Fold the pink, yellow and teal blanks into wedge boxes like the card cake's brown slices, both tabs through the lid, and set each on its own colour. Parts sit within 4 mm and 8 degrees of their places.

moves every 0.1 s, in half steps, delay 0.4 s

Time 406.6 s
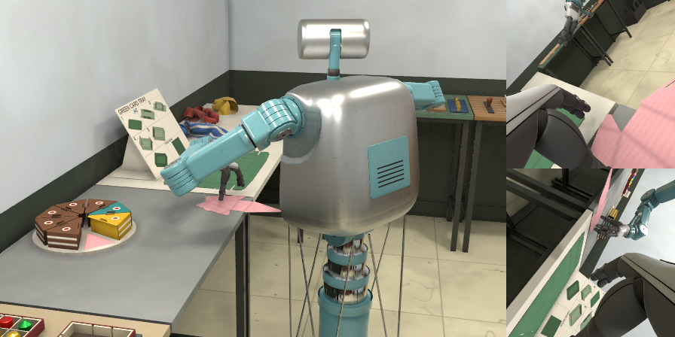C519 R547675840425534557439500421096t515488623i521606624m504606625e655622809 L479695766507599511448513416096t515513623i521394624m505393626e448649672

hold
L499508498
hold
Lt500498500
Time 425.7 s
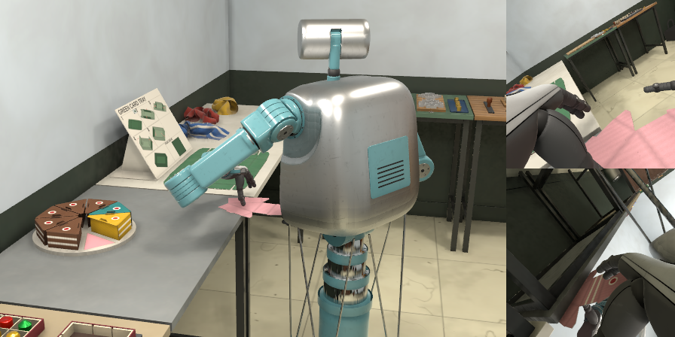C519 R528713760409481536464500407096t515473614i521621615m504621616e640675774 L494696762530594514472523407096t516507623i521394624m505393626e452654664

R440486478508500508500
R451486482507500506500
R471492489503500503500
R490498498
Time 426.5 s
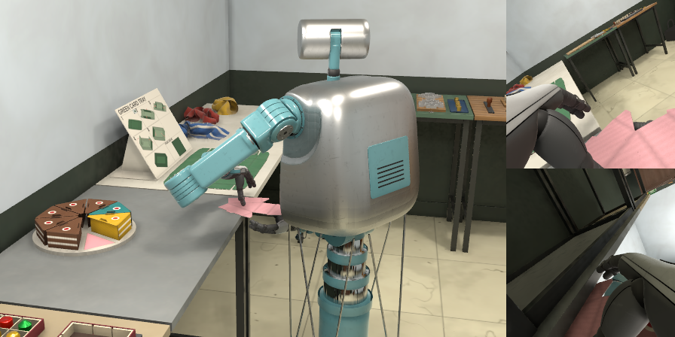C519 R503709746412466534463503407096t515473614i521621615m504621616e616685761 L494696762530594514472523407096t516507623i521394624m505393626e452654664

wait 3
L503512497
hold
hold
Lt500501500
hold
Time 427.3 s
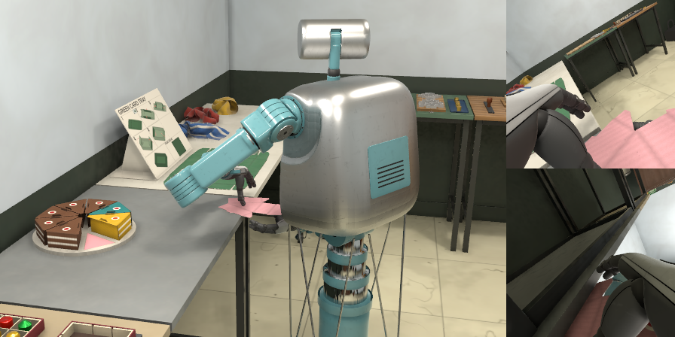C519 R503709746412466534463503407096t515473614i521621615m504621616e616685761 L494696761530594514472523407096t516507622i521394624m505393626e452654663

hold
hold
hold
Lt501501500
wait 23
Lt501501500
hold
hold
hold
hold
hold
hold
hold
hold
hold
hold
hold
hold
hold
hold
hold
hold
Lt502501500
hold
hold
R498488501 Lt501501501
R494470502
R494460502
R496458502
R496460502
R493464503
R485470506498500501500t498500500
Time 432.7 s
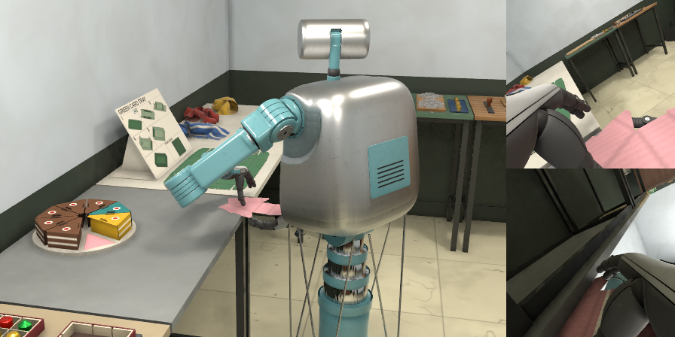C519 R502705746412466534463503407096t515473614i521621615m504621615e617685762 L494696761530594514472523407096t516507623i521394624m505393626e452654663

R480476509496500502500
R476488510493498503500t497501500m499499501
R476500510491496504500 L503514497
R480506509493496503500i500498501e473502514
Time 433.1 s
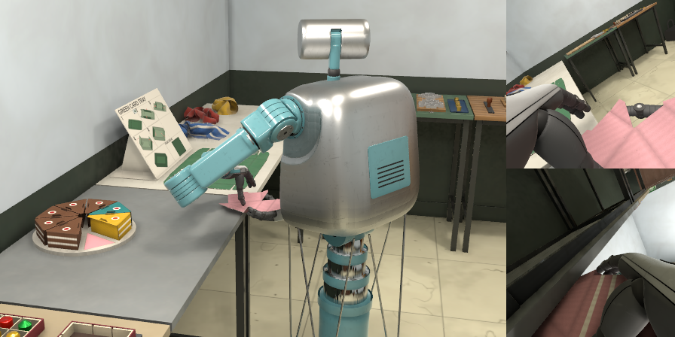C519 R501698746412466534463503407096t517472614i521621615m505622615e619685763 L494696761530594514472523407096t516507623i521394624m505393626e452654664

Ri500498501e485500511
R507500495m501500500 L506512498
R525496487503502497500
R536506482501502493500t501499500
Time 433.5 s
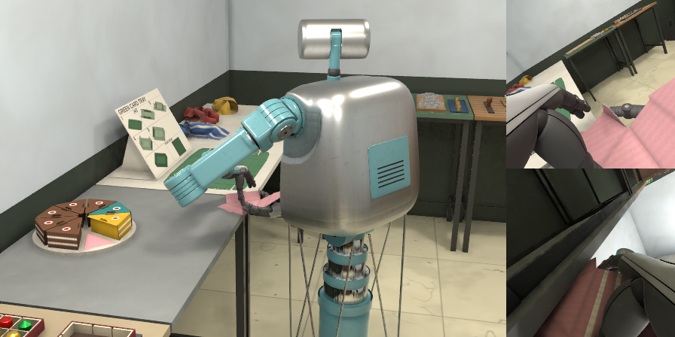C519 R498696748412466534464498407096t514473614i521622614m503621616e616685765 L494696761530594514472523407096t516509622i521394624m505393626e452654664

R537526484495500489500
R526540489490498482500t501499500
R511546495488498477500 L501512497t499498500
R494542502487500475500i500501500
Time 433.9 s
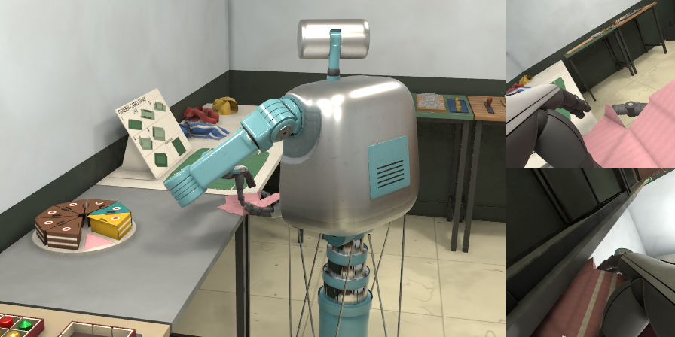C519 R500696747412467535464498407096t514473614i521621615m504621616e617685765 L494696761530594514472523407096t517509622i521394624m505393626e452654664

R483536507488500472500t500501500
R472522512489500470500 Lt498499500
R465510515490500472500
R472502512491500480500
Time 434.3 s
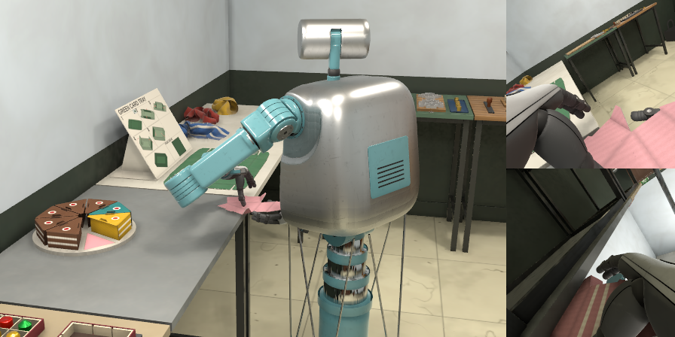C519 R505703745409479535465497407096t515472614i521620615m504621616e622684764 L494696761530594514472523407096t518509622i521394624m505393626e452654663

R487500506
Lt497499500
hold
hold
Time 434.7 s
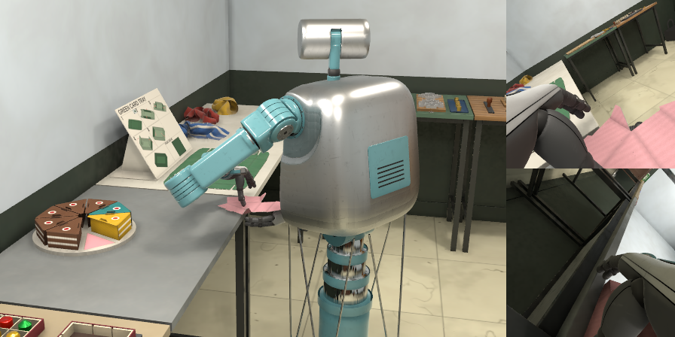C519 R499709747407501536464497407096t515473614i521621615m504621616e619684768 L494696761530594514472523407096t518509622i521394624m505393626e452654663

Lt497499500
hold
Lt496499500
hold
hold
hold
hold
Lt496498500
Lt495498500
hold
hold
hold
hold
hold
Lt495498500
hold
hold
Lt494498500
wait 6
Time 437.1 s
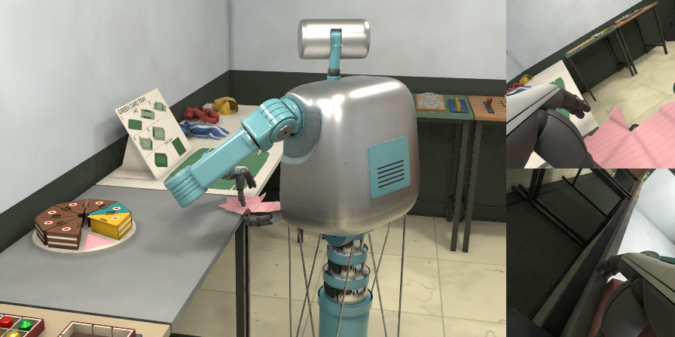C519 R498709748407505536464496407096t515474614i521621615m504621616e618684769 L494696761531594514472523407096t516508622i521394624m505393626e452654663

hold
hold
Lt494498500
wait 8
Lt493498500
hold
hold
hold
hold
L500512500
hold
R498500501
R495492504500496500500 Lt494498500
R492482506500492500500
R493474505
R496470502499496498500
R496466502500500500500m499500500
R496466502500502500500
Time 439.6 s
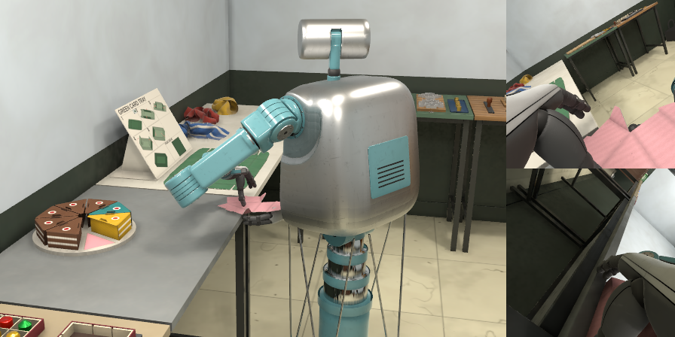C519 R498709748407505535465496407096t515474614i521621615m504621616e617684771 L494696761531594514472523407096t515509622i521394624m505393626e452654663

R496468502500504500500
R499472503t499499500
R498482501 L500512500
R498492501m498500500
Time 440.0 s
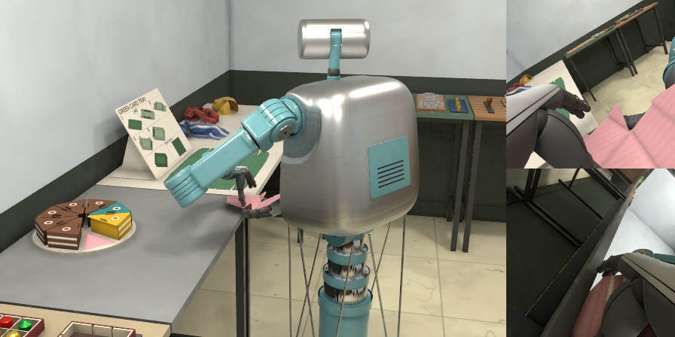C519 R497702748406505533467497406096t516473614i521621615m505621616e617682775 L494696761531594514472523407096t516509622i521394624m505393626e452654663

R498498501
Rt497500500
hold
Rm499500500
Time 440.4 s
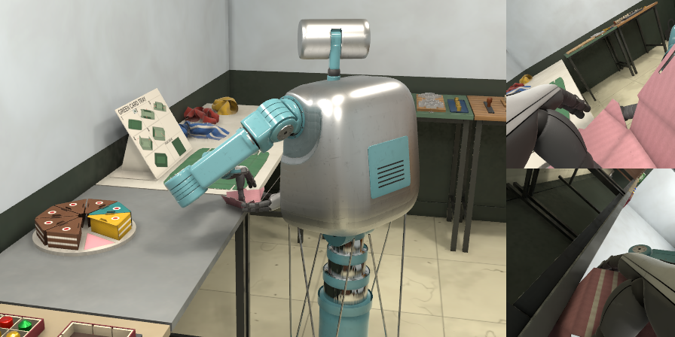C519 R497697748406505534465497406096t517472614i521621615m505621616e618682775 L494696761531594514472522407096t516509622i521394624m505393626e452654663

Rt497501500 Lt496498500
hold
Rt497501500
Rm500499500
Rt497501500m501499500 Lt497498500
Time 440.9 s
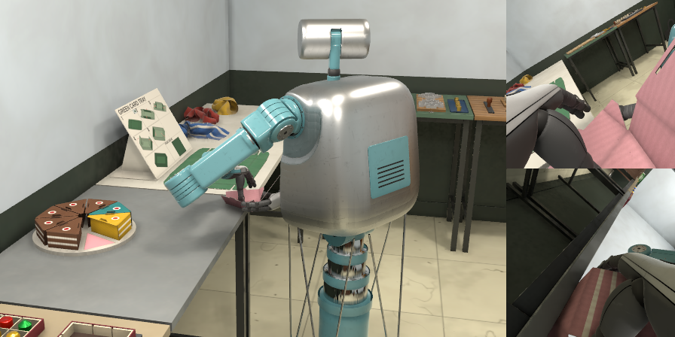C519 R497697748406505534466496406096t516472614i521621615m503622616e618682775 L494696761531594514472523407096t514509622i521394624m505393626e452654663

hold
hold
hold
L502512499
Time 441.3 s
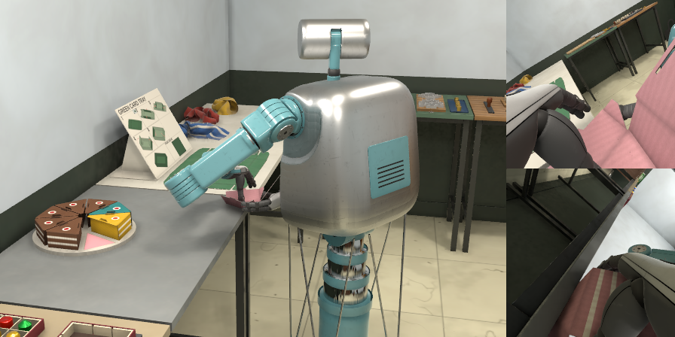C519 R497697748406505534466496406096t515472614i521621615m503622616e618682775 L494696761530594514472523407096t514509622i521394624m505393626e452654663

Rt499500499 Lt497499500
Lt498499500
Rt501500499 L502512499
Lt499499500
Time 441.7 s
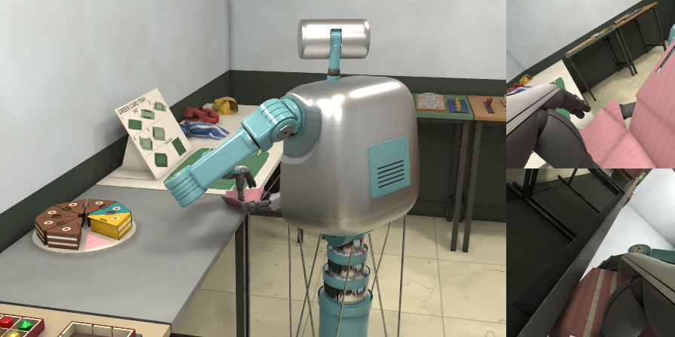C519 R497697748406505534465496406096t514473614i521621615m504622615e618682775 L494696761530594514472523407096t515509622i521394624m505393626e452654663

Rt504499499
Rm500499500
Rt504498499
Rt502495498 Lt499499500
